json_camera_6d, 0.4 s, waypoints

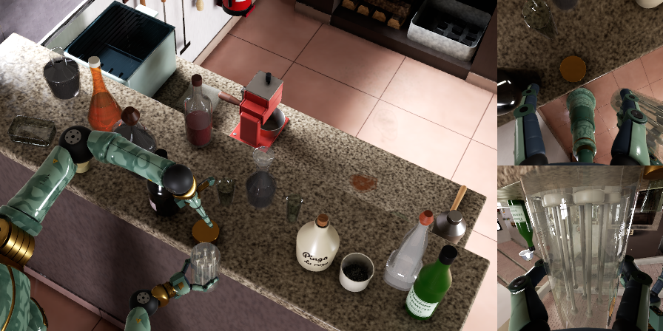R -98 247 1688, 83 -41 39, -55 -69 47, 59, tips 0 -33 96, 0 37 96. L -116 106 1715, 23 44 87, 50 72 -49, 83, tips 0 50 96, 0 -49 97. Camera 1630, 3 -58 -81
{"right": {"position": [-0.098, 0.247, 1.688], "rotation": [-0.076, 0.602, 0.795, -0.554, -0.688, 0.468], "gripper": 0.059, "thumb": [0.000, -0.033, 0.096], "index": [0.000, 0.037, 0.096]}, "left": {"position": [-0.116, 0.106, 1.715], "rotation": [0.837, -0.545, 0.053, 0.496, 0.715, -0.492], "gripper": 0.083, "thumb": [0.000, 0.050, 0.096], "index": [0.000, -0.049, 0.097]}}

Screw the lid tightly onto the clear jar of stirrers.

{"right": {"position": [-0.098, 0.246, 1.688], "rotation": [-0.076, 0.602, 0.795, -0.554, -0.688, 0.468], "gripper": 0.044, "thumb": [0.000, 0.004, 0.084], "index": [0.000, -0.020, 0.063]}, "left": {"position": [-0.110, 0.138, 1.799], "rotation": [0.652, -0.651, 0.389, 0.758, 0.546, -0.357], "gripper": 0.083, "thumb": [0.000, 0.051, 0.096], "index": [0.000, -0.049, 0.097]}}
